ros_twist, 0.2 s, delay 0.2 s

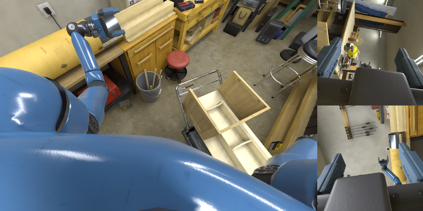R 567 -573 1241, 66 76 0, 0 0 -100, 94. L 658 392 1187, 59 -80 0, -1 0 100, 94. Base. Camera 89 14 1535, 41 12 -91, 28 -96 0

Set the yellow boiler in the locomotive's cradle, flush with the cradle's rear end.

right_twist: {linear: {x: 0.000, y: 0.000, z: 0.000}, angular: {x: 0.00, y: 0.00, z: 0.00}}
right_gripper: {position: 0.094}
left_twist: {linear: {x: 0.000, y: 0.000, z: 0.000}, angular: {x: 0.00, y: 0.00, z: 0.00}}
left_gripper: {position: 0.094}
cmd_vel: {linear: {x: 0.120, y: 0.260}, angular: {z: 0.48}}
